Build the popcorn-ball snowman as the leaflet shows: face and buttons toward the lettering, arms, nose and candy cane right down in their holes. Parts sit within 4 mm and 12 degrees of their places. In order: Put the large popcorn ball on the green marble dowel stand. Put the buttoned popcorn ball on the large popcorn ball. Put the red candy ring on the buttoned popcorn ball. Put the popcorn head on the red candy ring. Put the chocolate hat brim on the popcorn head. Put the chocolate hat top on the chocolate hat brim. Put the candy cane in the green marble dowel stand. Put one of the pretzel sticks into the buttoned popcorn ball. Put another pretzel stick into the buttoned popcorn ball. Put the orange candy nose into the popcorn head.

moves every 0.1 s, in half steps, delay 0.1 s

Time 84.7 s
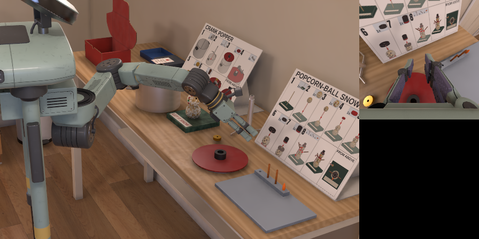C525 R564700654576565503503501400027e447675709

R528512390502474478500
R526512393503478481500
R521510411503482485500
R516508432502486489500
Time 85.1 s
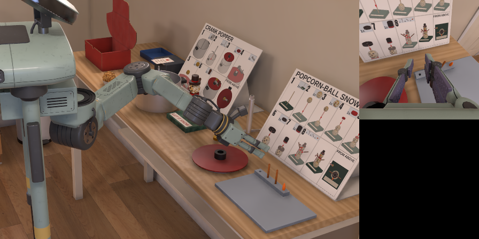C525 R570702631583554517520501402027e471674700

R509506460
R504504483499498497500
hold
R501500498500500500500
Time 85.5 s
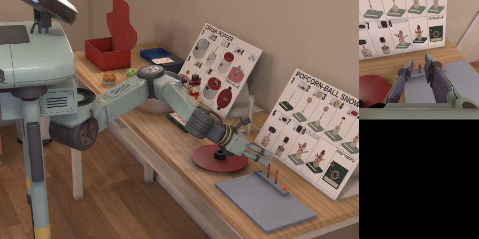C525 R572703624584550522525500403027e483674693

hold
R500500500
hold
hold
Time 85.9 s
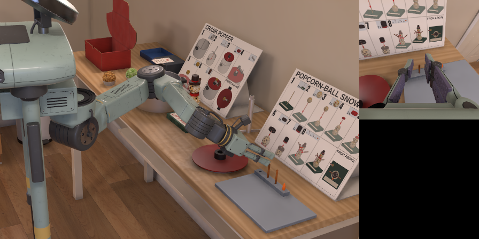C525 R572703624584550522525500403027e483674692

hold
R508520503
R515536503
R517538504
R512526503
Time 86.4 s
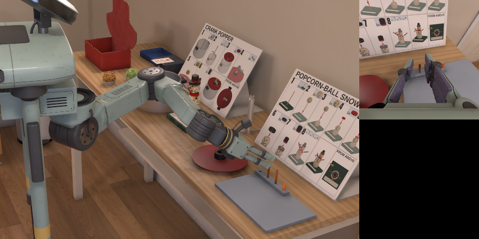C525 R574707624584550522525500403027e483676692

R508516503
hold
hold
R498500499500500500473
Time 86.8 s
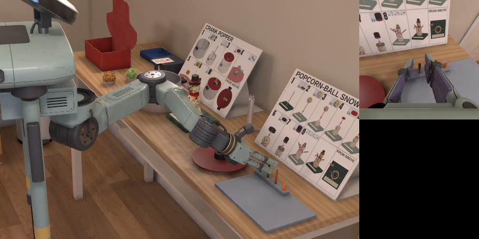C525 R576711625584550522525500403027e484678692

hold
R500500500
hold
hold
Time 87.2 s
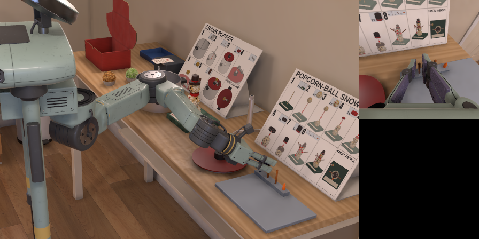C525 R575711625584550522525500403010e484678692

hold
hold
hold
hold
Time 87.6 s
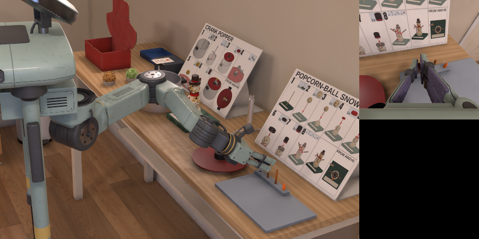C525 R575711625584550522525500403005e484678692

hold
R500482500e497484501
R498466503e496476500
R489462517499494502500e490478505
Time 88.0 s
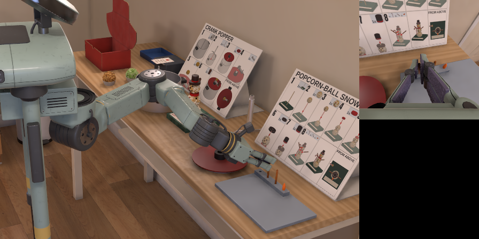C525 R575709625584550522525500403005e484677692

R478466534500488504500e482476510
R463468554498480511500
R451464573496474514500
R442464586495468516500
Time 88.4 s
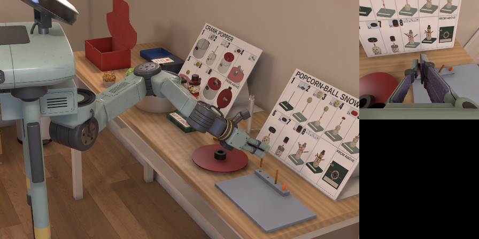C525 R570701633578555530535500406005e480672694

R440466590494464517500
R438468593493460519500e458470518
R438470593491458518500e446442513
R436472595488456518500e446444510
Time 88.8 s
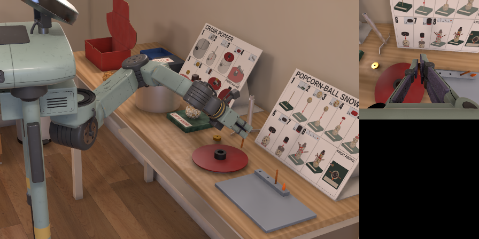C525 R557694652562565544557501418005e471667699

R436476595488456518500e445450507
R437482597485454519500e441452507
R438486596484452518500
R438492596480450516500
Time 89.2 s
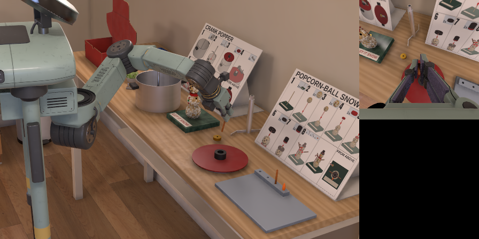C525 R544690672537576553580503440005e458656701

R438498596480450513500e446476506
R436502595480450513500e442474505
R434502591479452510500
R434504591476452508500
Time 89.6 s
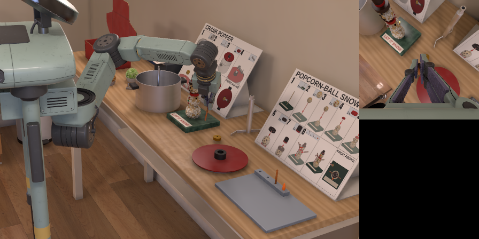C525 R530689691511586549596504471005e447652703

R431502591477452506500e441488503
R432498587478454505500e439482499
R433496585480456501500
R437498590478456500500
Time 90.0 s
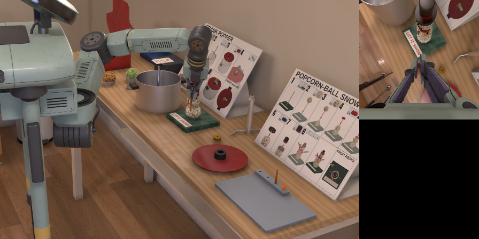C525 R516689710493594534600506504005e435651704

R443498596479458499500
R458498599481460497500e481500500
R473500604483462496500e502490497
R500504607484466495500e534498498
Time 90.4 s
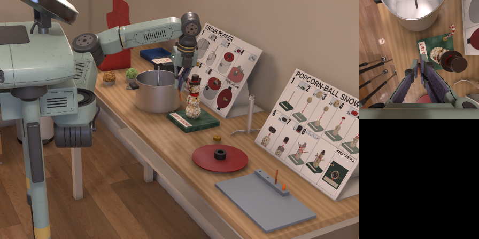C525 R506689730487598515594507533005e428652705

R522510598487472494500e563514502
R533514578492478495500
R534512558497484498500
R524506532501492498500
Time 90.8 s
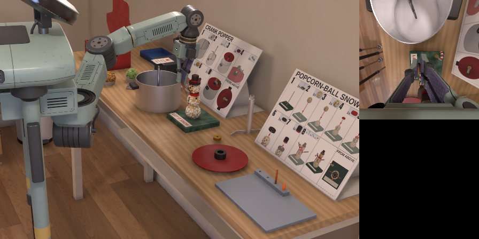C525 R509691749489599503586509550005e439654705

R515504514501496498500
hold
hold
hold
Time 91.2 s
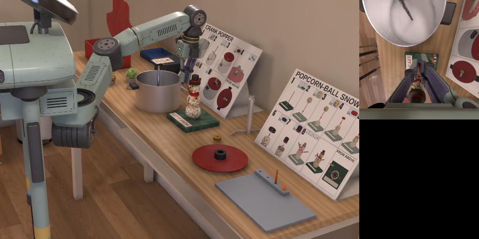C525 R512692752489599502585508553005e445655705

hold
hold
R505502492502500501500
R508506484503500499500
R509510482
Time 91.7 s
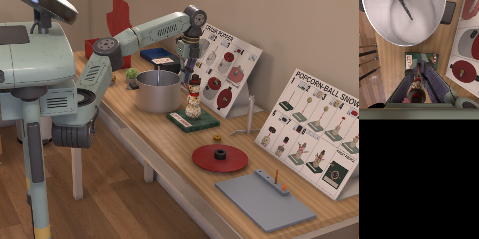C525 R512692752489599503585508553005e444655705

R509514482
R512516482
R511514483
R507506490
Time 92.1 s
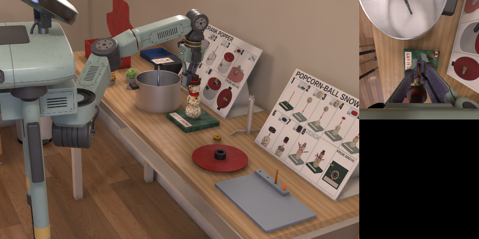C525 R514694748489599504585507553005e443656706

hold
hold
hold
R501502498500500500510
R501502498500498500508
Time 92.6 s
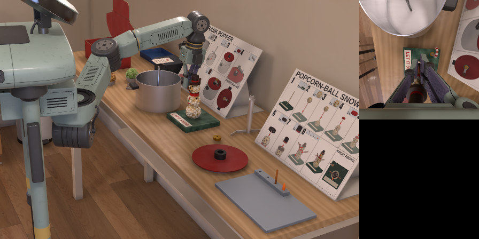C525 R515695747489599504585507553005e443656706

hold
R499500502500500500500
hold
hold
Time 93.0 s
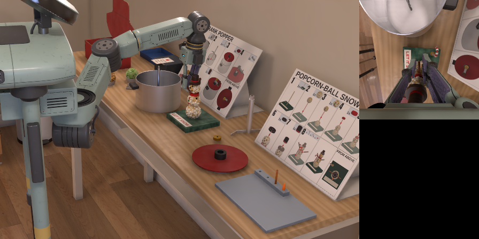C525 R515695746489599504584507553014e443657706

hold
R501482503
R501464503
R501452506
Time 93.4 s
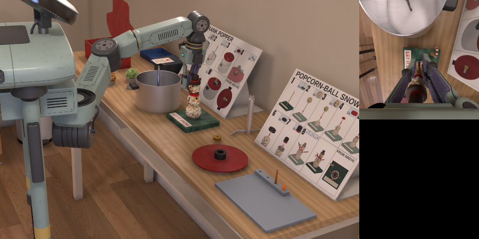C525 R515694747489599504584507553014e443656705

R501450506
R505446503503506502500
R510444495505512503500
R518450483507516504500
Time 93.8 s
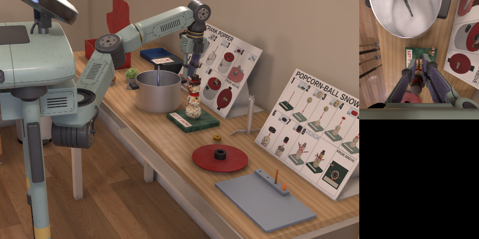C525 R516684748489599505585507552014e447651703

R526460474508518503512
R533472464508518503500
R535482456508518503500
R537492455509518504500
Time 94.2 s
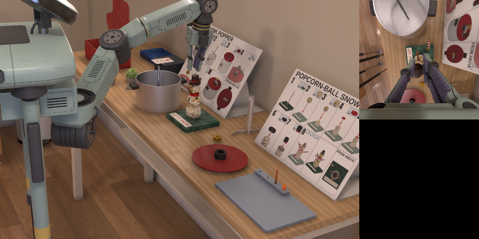C525 R521675743488599511591506541022e452646699

R537498455509520504500
R537502450509522504500
R540504442511526502500
R546510429513532501500
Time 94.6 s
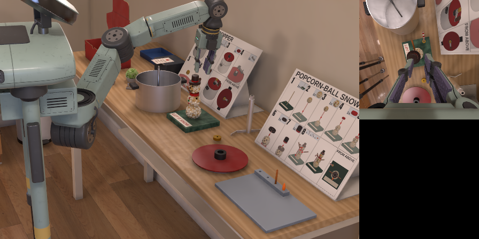C525 R528674733487597520596507528026e454644697

R553516415516538501500
R552520408519542500500
R551522402521546497500e507498497
R547522402522548495500
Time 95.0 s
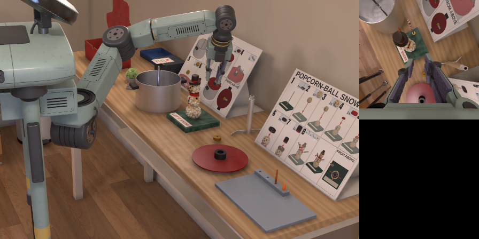C525 R538677716493594534600506503026e455642696

R541524403520546494500
R537526398520548494500e513522509
R536526397520550491500e516532513
R534528396519550489500
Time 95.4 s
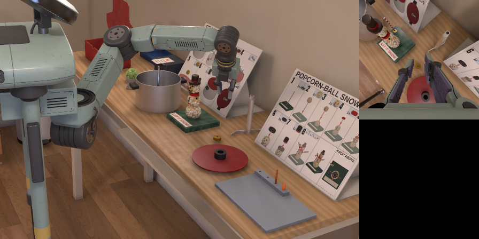C525 R547682695511587548595505470026e457643696

R531528396518550488500e517526506
R531528396516550486500e527542510
R533530397515548484500e526536507
R534530396514548483500e525522497
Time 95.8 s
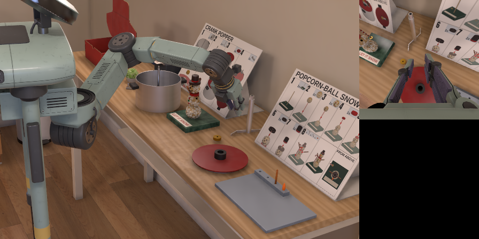C525 R554687673537578551579503438026e461650698

R534526396512546482500e525516495
R538528393509546482500
R540528397509544482500
R543530397506542483500
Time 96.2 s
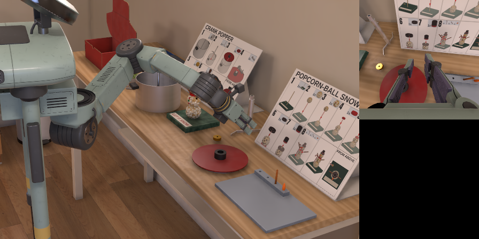C525 R562693651562566541554502416026e467654696

R543528397505540482500
R542526398504536483500
R540526402503532485500
R534524417500526488500
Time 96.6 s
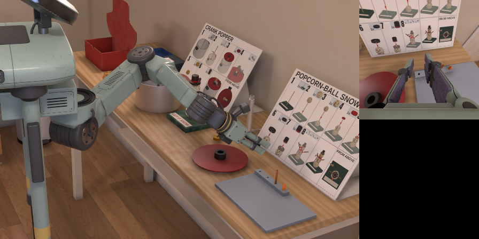C525 R570699629579556524528501404026e477659693

R527520436499520490500
R516510465e518510490
R506504487499504497500e506498494
hold
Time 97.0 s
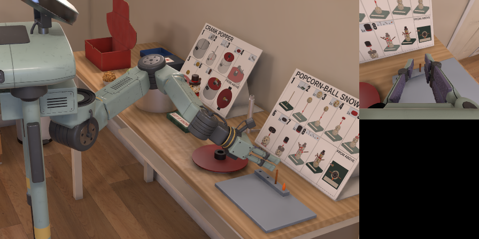C525 R576703616585550513515500401026e484663689

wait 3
R500500500
hold
hold
R513520501
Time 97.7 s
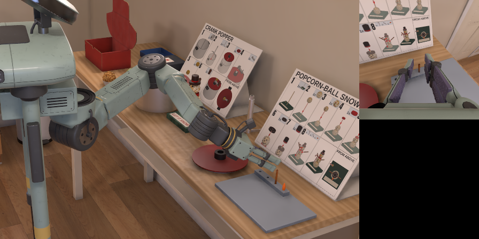C525 R576703615586550512514500401026e484663689

R522538502
R522540502
R515528503
R509514501
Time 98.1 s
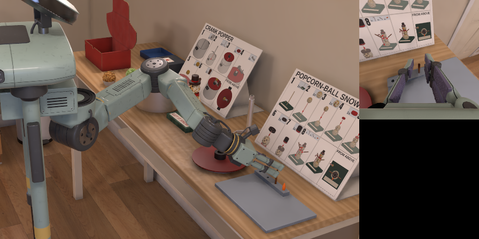C525 R579709616586550512514500401026e486666688

hold
R500500500
R499500502500500500474
hold
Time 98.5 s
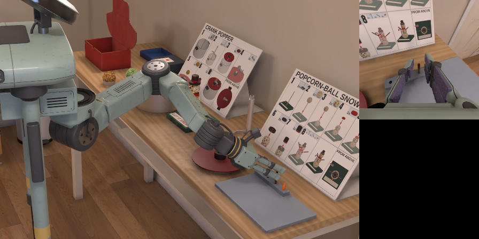C525 R580711616586550512514500401026e487668688

R500500500
hold
hold
hold
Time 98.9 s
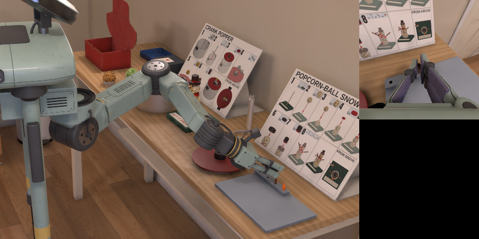C525 R580711616586550512514500401006e487668688

hold
hold
hold
hold
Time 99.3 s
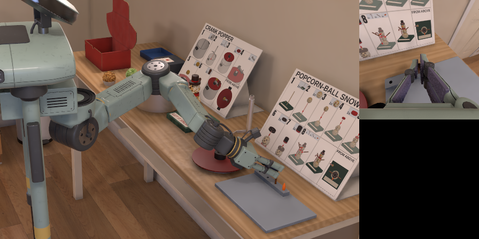C525 R580711616586550512514500401005e487668688

R500482500
R499466502502500501500
R492464516503500502500
R482474536506500506500e466472519
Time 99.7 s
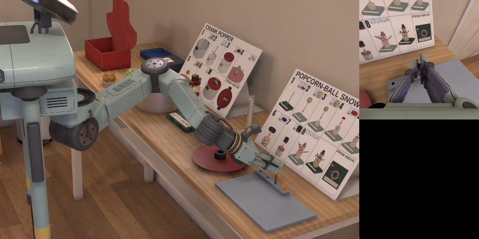C525 R580706616586550512514501401005e486666688

R471476560509502508500e443462530
R462474578512502510500
R454474589517502514500
R452474593519502515500e421494542
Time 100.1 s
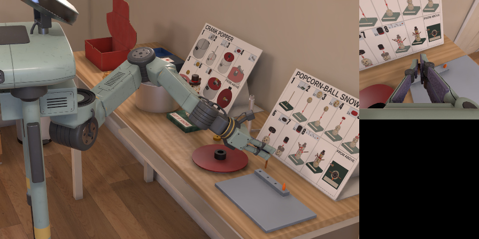C525 R573701630583554516513509401004e475659694

R454476594521502516500e423502538
R454478597522502517500e421490530
R453478596522502517500e427500524
R453480596524500518500e427502524
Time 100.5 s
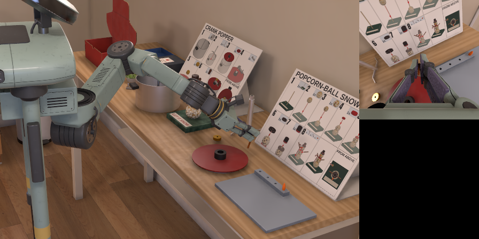C525 R563696650576560523509526404005e458657702

R451484597525500516500
R450484599527502517500
R450490596527502517500e429500511
R451494597528502516500e436520514
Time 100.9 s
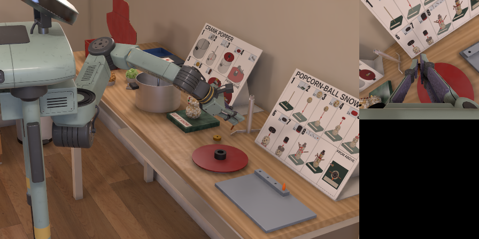C525 R553692670569564533503543410005e441655706

R453500598528502516500e437514509
R452502600528502516500
R451502597526502515500
R453502596524502511500
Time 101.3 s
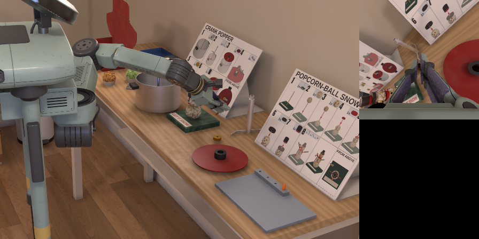C525 R543692691563564545496560420005e427657707

R454500597522502510500
R455498595521500509500
R462496580516500508500
R471498560511500505500
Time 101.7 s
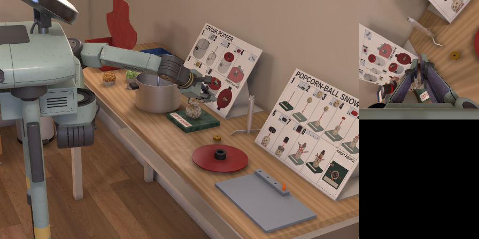C525 R533692711559560554490571431005e412658706

R484500532506500502500
R494500513
R501500503502500501500
hold
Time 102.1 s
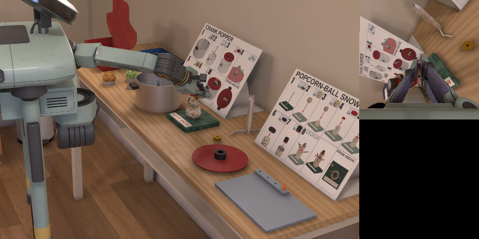C525 R530692717558559556489574433005e407658705

R500500500
hold
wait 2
R495506504498500499500
R491510511497500498500
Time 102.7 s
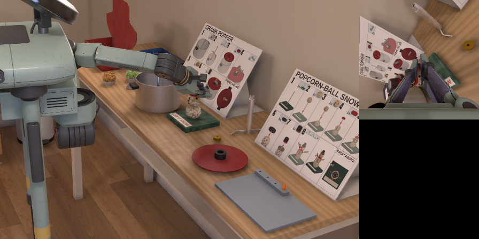C525 R530692717558559556489574434005e407658705

R487514516
R489516517
R491516518
R491512518
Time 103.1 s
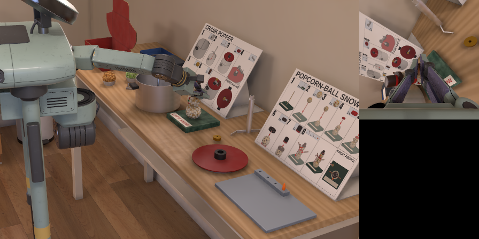C525 R528695720559559555489573433005e404661705

R493508510
hold
hold
hold
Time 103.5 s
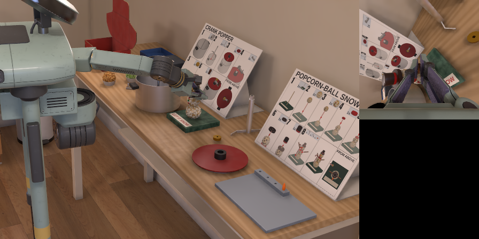C525 R527696722559559555489573433004e402663705

R500502500
R500504500499500502510
R500504500499500502508
hold
hold
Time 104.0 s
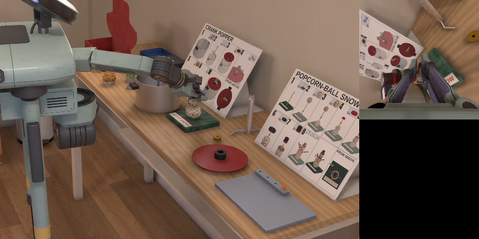C525 R527697722558560555489573433013e402662705

hold
hold
R493486486
R484474473
R477468469
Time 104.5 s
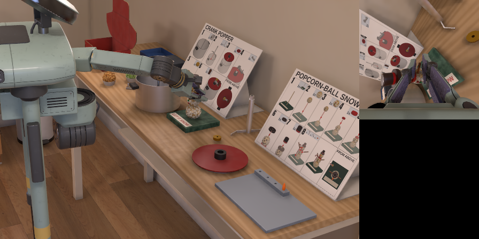C525 R526696721558560555489573433014e402662705

R482472469
R500484460497504501500
R520498446493506503500e525480502
R539508428488510507500
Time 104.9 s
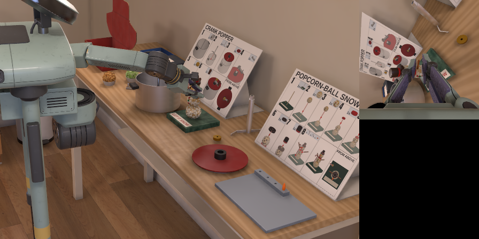C525 R523690713559560554488573432014e400658703

R552514412486514510516
R559516402485516512500
R560520400484518514500e595508519
R560520400481520514500e601528520
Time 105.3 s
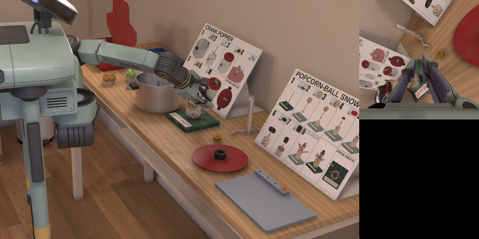C525 R533693696559568543477565428018e414654705

R561520399480522516500e605522511
R561520399481522519500e603506500
R560520400483522520500
R560520400483522520500
